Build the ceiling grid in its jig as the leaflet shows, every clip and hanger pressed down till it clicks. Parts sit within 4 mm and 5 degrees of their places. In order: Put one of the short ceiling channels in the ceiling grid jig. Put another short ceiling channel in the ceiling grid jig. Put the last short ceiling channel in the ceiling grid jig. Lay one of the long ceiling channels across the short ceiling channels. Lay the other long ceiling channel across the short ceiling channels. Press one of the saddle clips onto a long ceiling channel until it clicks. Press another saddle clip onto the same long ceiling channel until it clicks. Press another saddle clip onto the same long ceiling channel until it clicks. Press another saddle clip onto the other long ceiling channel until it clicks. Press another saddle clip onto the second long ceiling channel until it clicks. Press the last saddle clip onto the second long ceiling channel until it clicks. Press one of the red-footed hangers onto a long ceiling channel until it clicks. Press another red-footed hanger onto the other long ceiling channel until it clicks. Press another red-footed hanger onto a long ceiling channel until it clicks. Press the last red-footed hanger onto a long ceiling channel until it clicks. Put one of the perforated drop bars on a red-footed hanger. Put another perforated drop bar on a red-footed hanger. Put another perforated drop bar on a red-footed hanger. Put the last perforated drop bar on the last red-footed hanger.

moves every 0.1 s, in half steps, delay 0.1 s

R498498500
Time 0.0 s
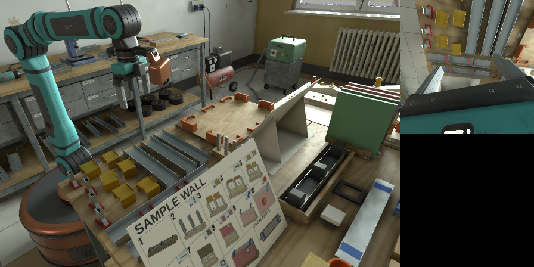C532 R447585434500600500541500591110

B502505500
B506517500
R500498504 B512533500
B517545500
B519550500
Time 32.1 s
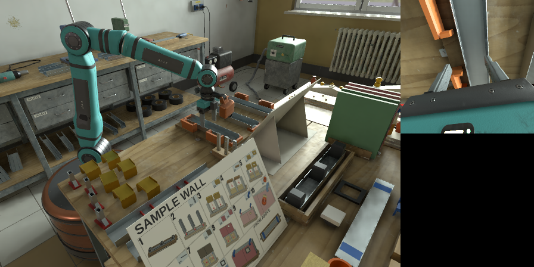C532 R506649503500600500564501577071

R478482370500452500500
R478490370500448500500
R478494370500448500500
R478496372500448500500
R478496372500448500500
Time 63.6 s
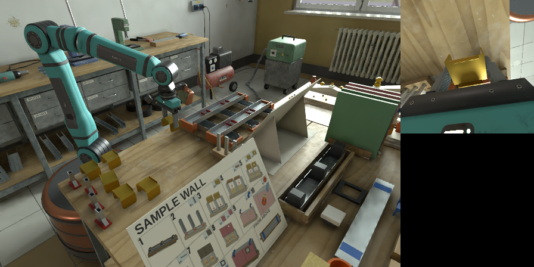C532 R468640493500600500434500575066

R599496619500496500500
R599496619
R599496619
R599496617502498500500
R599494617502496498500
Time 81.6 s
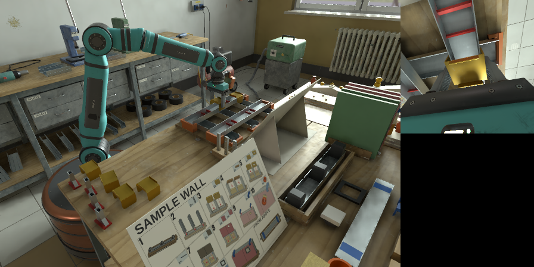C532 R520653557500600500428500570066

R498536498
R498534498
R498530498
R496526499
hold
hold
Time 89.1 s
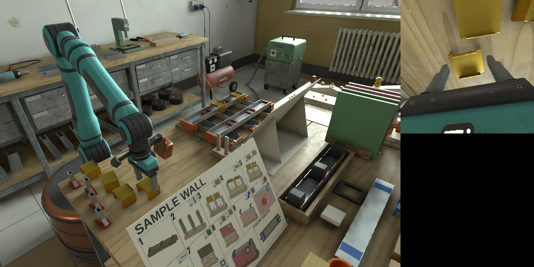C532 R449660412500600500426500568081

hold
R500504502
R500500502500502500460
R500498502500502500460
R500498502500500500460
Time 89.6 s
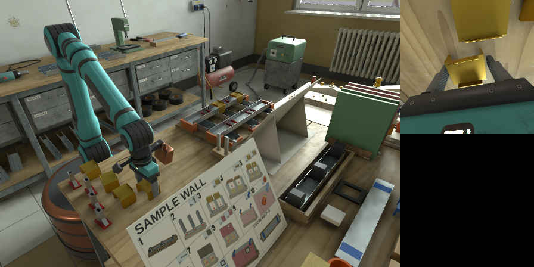C532 R449664412500600500427500568067

R500498502500500500490
R498494502500500500490
R500482502500500500490
R501466508
R510450533
R520444562
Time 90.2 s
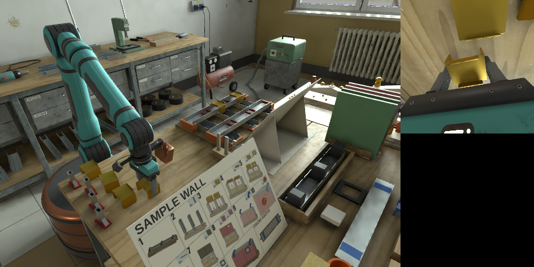C532 R449660413500600500427500568066

R534444597
R541450620
R547458633
R549462639500502500500
R550466643
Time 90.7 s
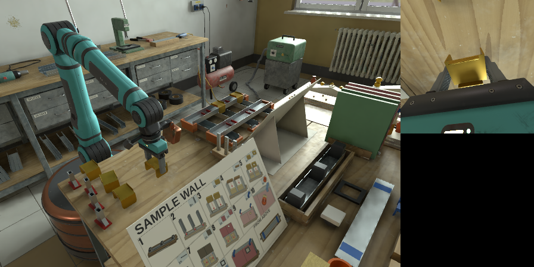C532 R457651434500600500427500568066

R552470643
R550472645
R550474645
R550476645
R552478645
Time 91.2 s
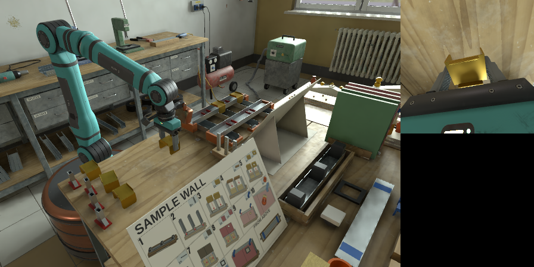C532 R468646462499600499427500569066

R552478643
R550478643502502500500
R550478645
R550480645
R552480645
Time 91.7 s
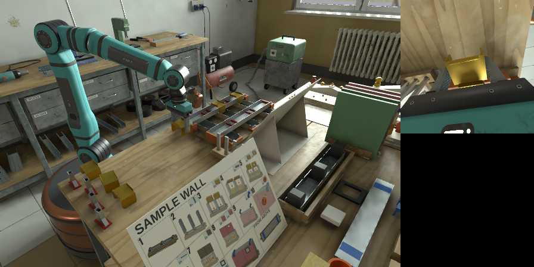C532 R477642486499600499428500569066

R552480645
R552482645502502498500
R550484643
R547490635
R541496620
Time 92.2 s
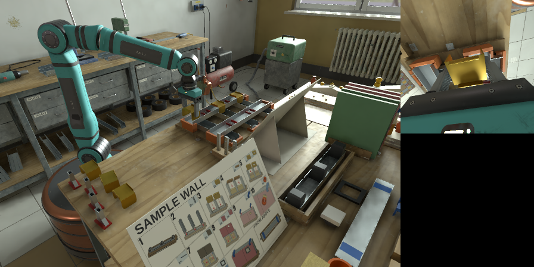C532 R488639516500600499428500570066

R531508589
R521518558
R510518529
hold
hold
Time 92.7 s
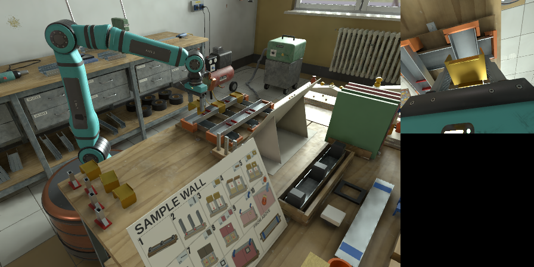C532 R493642529500600500429500570066

hold
hold
hold
R498498498
R498498496
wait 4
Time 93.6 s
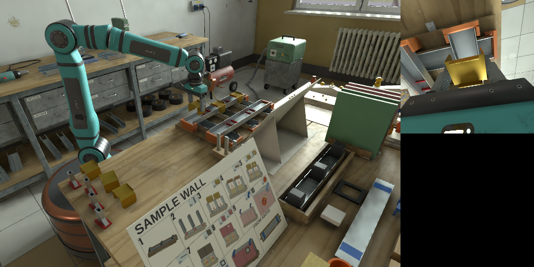C532 R493642528500600500429500570066

R498512498
R498524498
R498534498
R498536500
R496538500
R496542500
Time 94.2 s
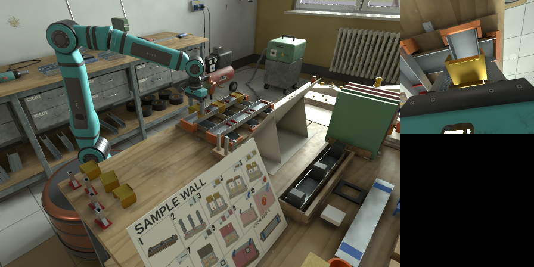C532 R493648528500600500429500570066

R498540498
R498538498
R498536498
R498536500
R498534500
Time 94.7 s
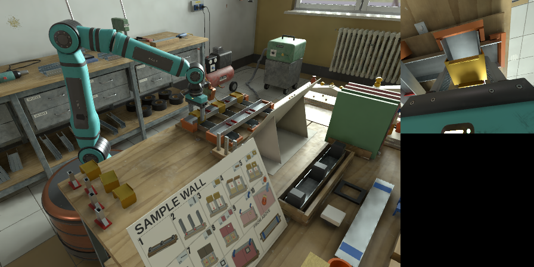C532 R492656528500600500429500570066

R498528500
R498526500
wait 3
R498516500
R498504500
R498498500
R498494500
hold
hold
R496492500
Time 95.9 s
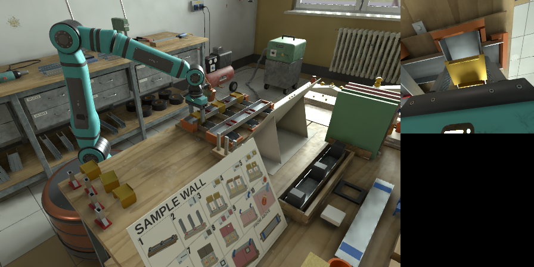C532 R493656528500600500429500570066

hold
hold
R498494498
hold
R498498498
R498498498500500500512
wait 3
R498490500
R498474500
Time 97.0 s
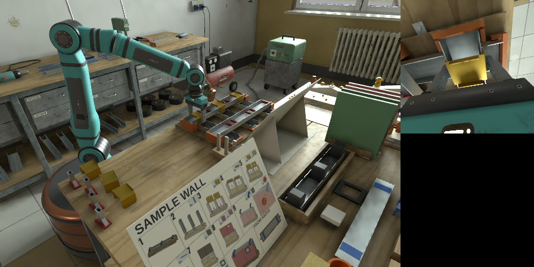C532 R493656528500600500429500570078

R498450500
R498428498
R490424483
R477438459
R461458426500500500503
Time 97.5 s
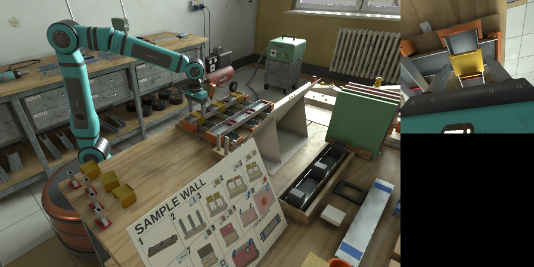C532 R492646527500600500429500570078

R447476396
R436484375
R431490365500502500500
R428492362
R428496362
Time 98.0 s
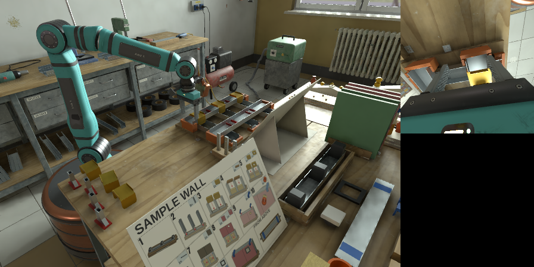C532 R482642507500600501429500570081

R428498360498502500500
R428500360
R428500360498502500500
R428498360498502500500
R428500360
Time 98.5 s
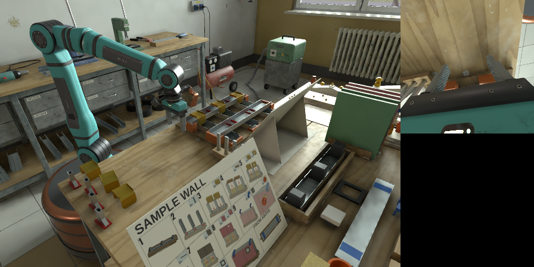C532 R468642480500600501430500571081

R428500360498502500500
R428502360498502500500
R428502360
R428502360498502502500
R428502360498502502500
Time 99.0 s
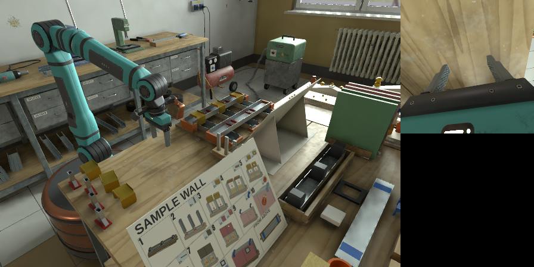C532 R455642453501600501430500572081

R428504360498504502500
R428506360
R428506360
R428506360
R431510365
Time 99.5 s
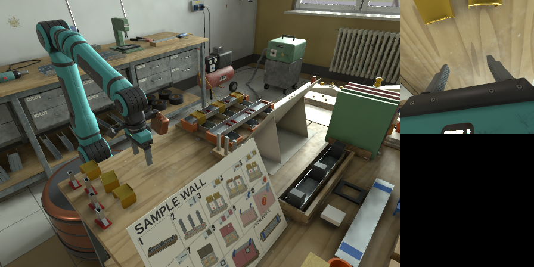C532 R441643427500600501432499573081

R434512373
R447518396
R461526426498502500500
R477526459
R490518481
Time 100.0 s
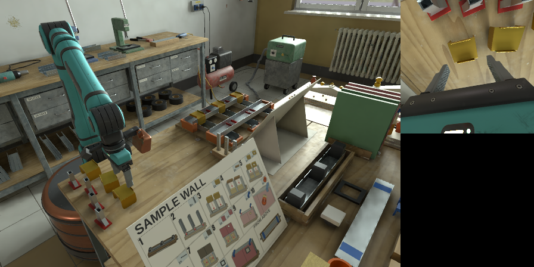C532 R430647406500600501432499573081

hold
hold
hold
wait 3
R501498506
hold
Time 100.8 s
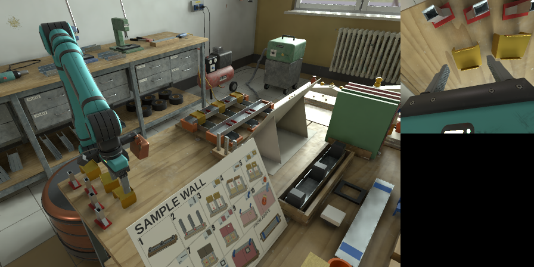C532 R429649404500600500432500574081

hold
hold
hold
R498512502
R498528502498500500500
R498552502
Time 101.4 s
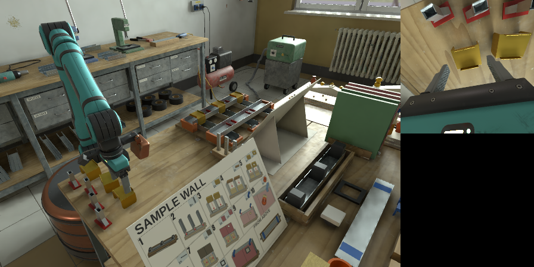C532 R429650404500600500432500574081

R500568502
R500570502
R500560502
R498538502
hold
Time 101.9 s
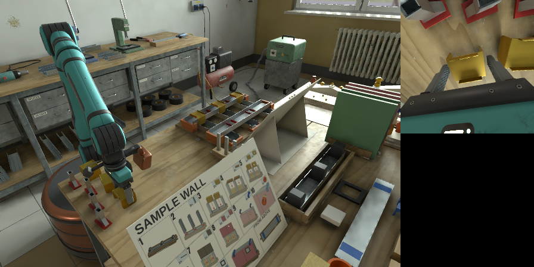C532 R430662404500600500432500574081

hold
R498500502500500500460
R498498502500500500460
R498498502500500500460
R500498502500500500490
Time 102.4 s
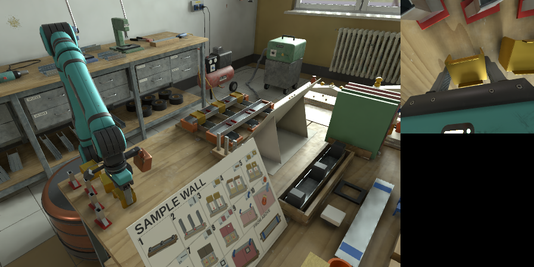C532 R429664404500600500432500574066

R500494502500500500490
R500480502500500500490
R503460506
R514434518
R533414538
R558410563
R579418585500498500500
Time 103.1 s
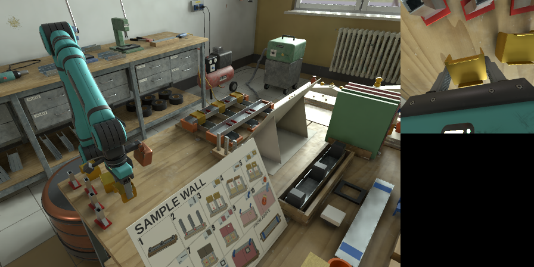C532 R432654407500600500432500574066

R595436599
R602450606
R607462612
R609470614
R609478616
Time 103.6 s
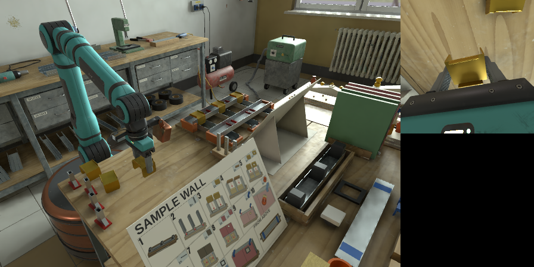C532 R451643426499600499432500573066

R609484617502498500500
R609488617
R611490615
R611492615502498498500
R609494616
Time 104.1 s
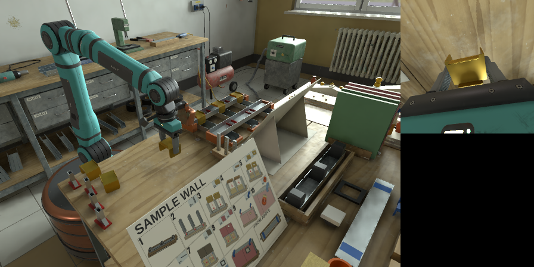C532 R472640447499600499431500573066

R609494617
R611494617
R611494617
R611494615502498500500
R611496615
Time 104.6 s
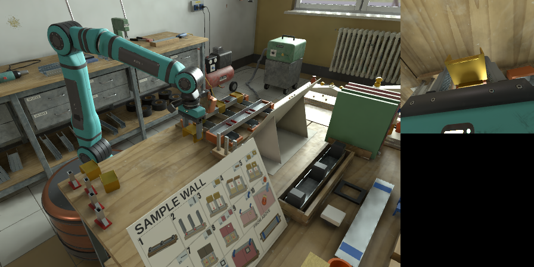C532 R494639469499600500431500572066

R611496615
R611496615
R609496616500498498500
R609496616
R611496615
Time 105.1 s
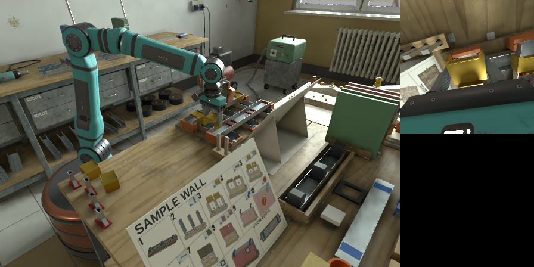C532 R513639489499600500430500572066

R611494615
R611494613502498500500
R609494614
R609496614
R609496614
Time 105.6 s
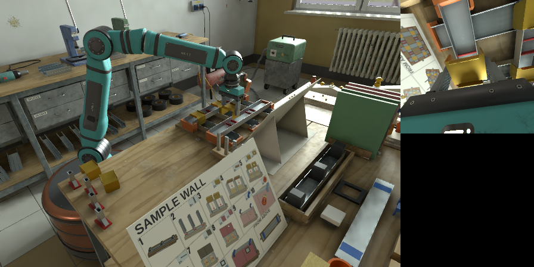C532 R537638513499600500429500571066

R609496614
R609496614
R609498614502498498500
R607498612
R607500612
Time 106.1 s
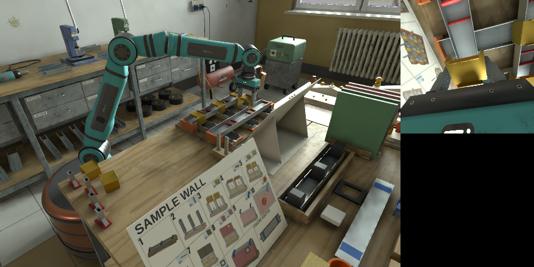C532 R559638535499600500429500570066

R600502607
R590508596
R567518572
R544524547
R521520524
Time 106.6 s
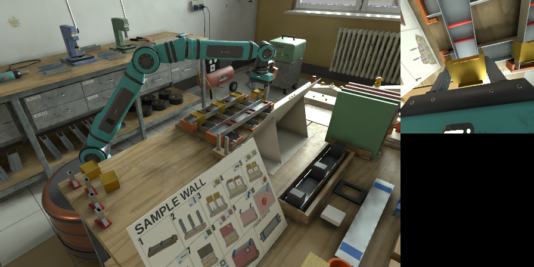C532 R577640554500600500429500570066

hold
hold
hold
hold
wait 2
R496496497
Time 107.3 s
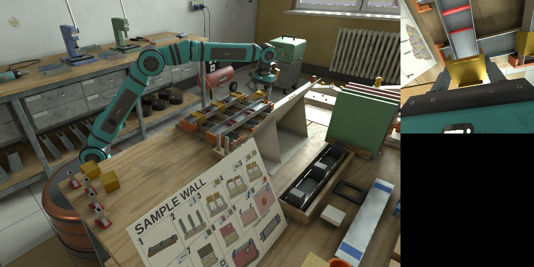C532 R579642556500600500428500570066

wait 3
R498496498
hold
hold
R498510498
R498522498500500498500
R498532498
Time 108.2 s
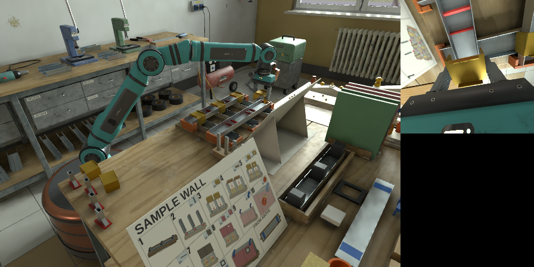C532 R579643555500600500429500570066

R498534500
R496536500
R496540500
R498538498
R498538498
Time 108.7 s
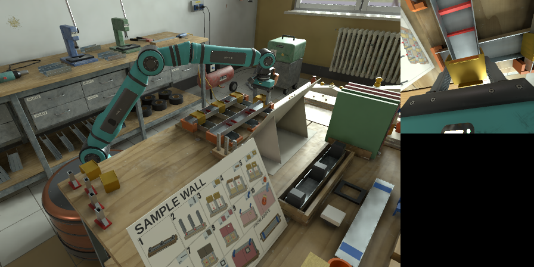C532 R579650555501600500429500570066

R498534498
R498536500
R496534500
R498528500
R498526498
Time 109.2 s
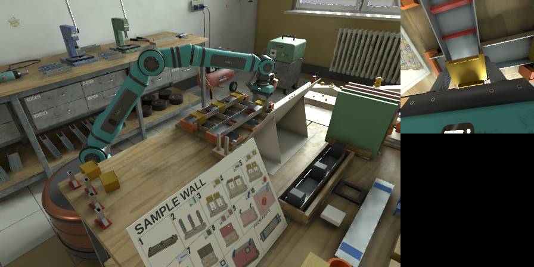C532 R579657555501600500428500570066

hold
hold
hold
R496514499
R496504499
R496496499
R496492499
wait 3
R496494499
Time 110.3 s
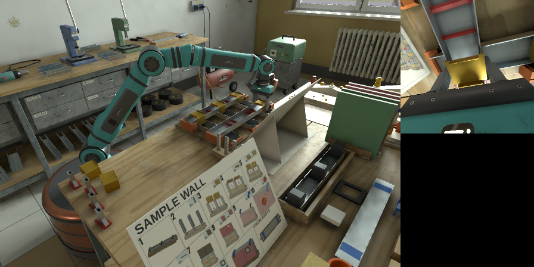C532 R579656555500600500428500570066

R498496498500500500512
hold
hold
hold
R498494500
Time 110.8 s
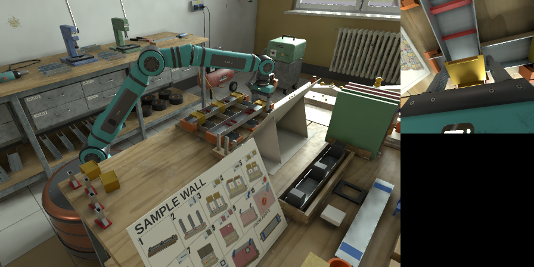C532 R579657555500600500428500570078

R496478500
R496460499
R496436499
R491422493
R471430477
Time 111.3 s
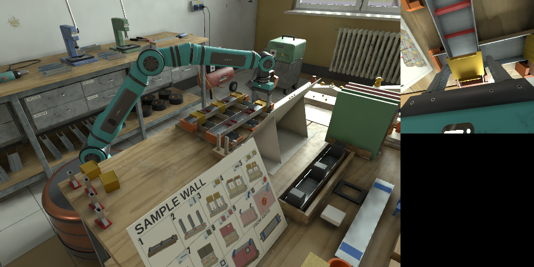C532 R578649555501600500428500570078

R446448458500500500503
R417468434
R395478418500502500500
R382484408500504500500
R377488402
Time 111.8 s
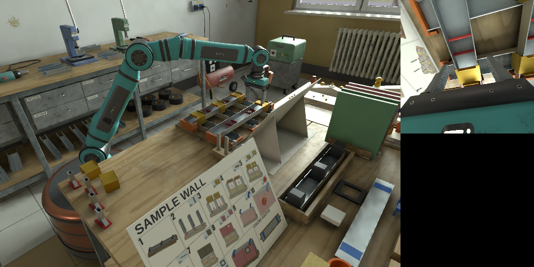C532 R564642544501600500429500570081

R375492403500506500500
R375494403
R375496403500506500500
R375496403500506500500
R375498403500506500500
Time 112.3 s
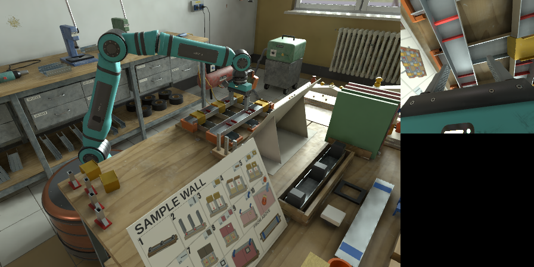C532 R540642525501600500431500573081

R375498401500506502500
R375498401500506502500
R375498401498506502500
R375498403498506500500
R375498403498506500500
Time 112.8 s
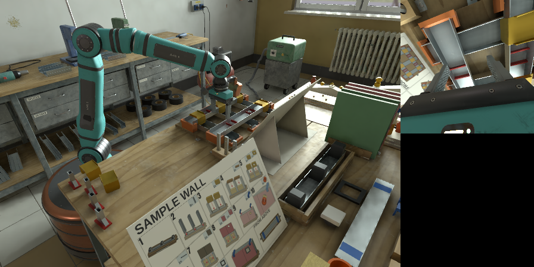C532 R516642506500600500435500576081

R375498403500506500500
R375498403500506500500
R375500403500506500500
R375500403498506502500
R375500403498506502500
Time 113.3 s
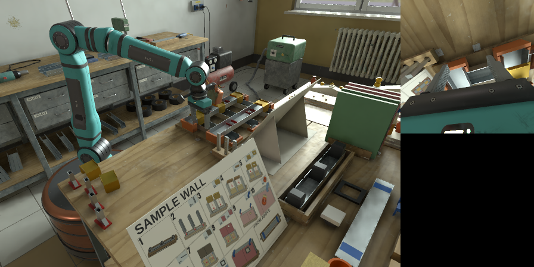C532 R492642488501600501438500578081

R375498401498506502500
R375498403
R375498403498506500500
R377498402
R377500402498506500500
